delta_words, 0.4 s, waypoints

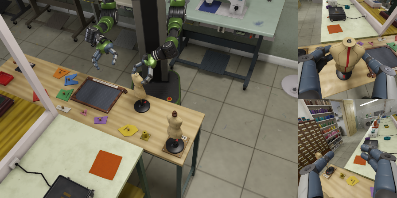R -292 911 976, 9 14 -99, -99 14 -7, 66, tips 0 -42 146, 12 41 147, -12 41 147. L -146 1086 1032, -59 52 -62, -73 -1 69, 68, tips 0 43 145, 12 -43 146, -12 -41 146. Base. Camera 1338, -6 78 63, 100 8 0

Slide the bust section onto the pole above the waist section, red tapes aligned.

R right 0 open 1t500500500i500500500m500500500 L down 2 tipaway 0 open 13t500510500i500491500m500490500 B500500500
